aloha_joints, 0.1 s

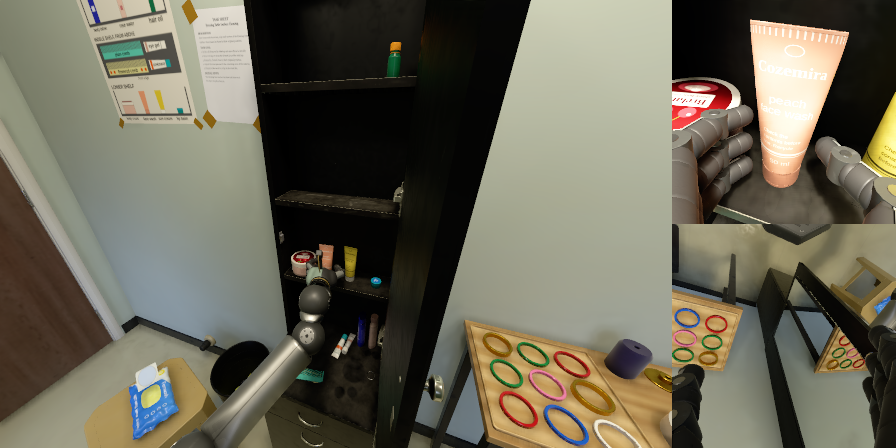R joints 27 121 37 134 -71 67 51, 279 -242 625, 21 31 -93, -44 87 20, 126, tips 0 -75 145, 23 74 147, 0 74 147, -23 74 147. L joints 23 16 -26 103 35 -51 95, 745 250 349, 94 21 -27, 22 -98 1, 50, tips 0 35 145, 23 -33 147, 0 -33 147, -23 -33 146. Torso joints 660. Base. Head 17 25. Camera 141 26 817, 86 27 -43, 30 -95 0
[0.396, 0.281, -0.449, 1.798, 0.613, -0.893, 1.660, 0.40, 0.000, 0.035, 0.145, 0.023, -0.033, 0.147, 0.000, -0.033, 0.147, -0.023, -0.033, 0.146, 0.471, 2.116, 0.643, 2.347, -1.239, 1.178, 0.888, 1.00, 0.000, -0.075, 0.145, 0.023, 0.074, 0.147, 0.000, 0.074, 0.147, -0.023, 0.074, 0.147, 0.660, 0.000, 0.000, 0.000, 0.302, 0.437]

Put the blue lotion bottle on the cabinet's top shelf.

[0.387, 0.287, -0.460, 1.828, 0.643, -0.908, 1.639, 0.40, 0.000, 0.036, 0.145, 0.023, -0.033, 0.147, 0.000, -0.033, 0.147, -0.023, -0.033, 0.146, 0.472, 2.116, 0.643, 2.348, -1.239, 1.178, 0.888, 1.00, 0.000, -0.075, 0.145, 0.023, 0.074, 0.147, 0.000, 0.074, 0.147, -0.023, 0.074, 0.147, 0.660, 0.000, 0.000, 0.000, 0.302, 0.437]
